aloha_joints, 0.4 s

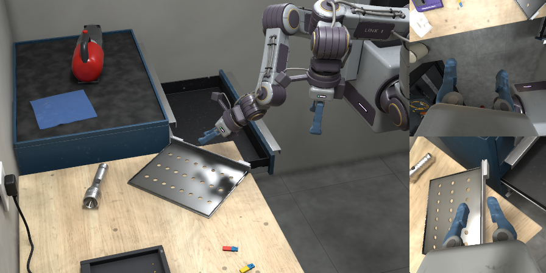R joints 122 -19 35 96 57 9 -121, 478 -90 300, 67 -31 -67, -56 -80 -19, 34. L joints 169 11 12 82 81 -77 84, 344 303 600, 3 -1 -100, -42 -91 0, 72. Torso joints 514. Base. Camera 843 1209 1275, -22 -78 -58, -96 27 0
[2.953, 0.200, 0.207, 1.427, 1.414, -1.340, 1.465, 1.00, 2.132, -0.325, 0.618, 1.672, 1.002, 0.159, -2.113, 0.47, 0.514, 0.000, 0.000, 0.000]

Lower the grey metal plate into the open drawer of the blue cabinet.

[2.953, 0.200, 0.206, 1.427, 1.415, -1.340, 1.464, 1.00, 2.084, -0.342, 0.674, 1.662, 1.091, 0.225, -2.083, 0.47, 0.514, 0.000, 0.000, 0.000]
